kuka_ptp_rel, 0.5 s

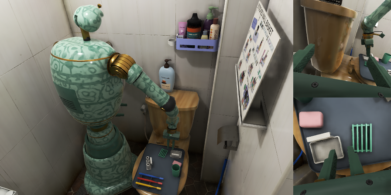R joints 29 44 -81 59 80 -60 22, 230 -421 67, -33 -10 -94, -30 95 0, 23. L joints -11 2 -15 65 141 -71 54, 262 5 215, 46 -89 0, -89 -46 -1, 106. Torso joints 304. Base. Camera -608 -885 1228, 64 49 -60, 56 -83 -7

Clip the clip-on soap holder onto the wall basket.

R: PTP_REL {A1 -5.79, A2 -1.70, A3 12.09, A4 -0.93, A5 -4.82, A6 -4.27, A7 -1.75}
L: PTP_REL {A1 0.53, A2 -0.40, A3 0.48, A4 -1.20, A5 0.06, A6 -0.80, A7 -0.29}
SET_torso({t1 -3.7})
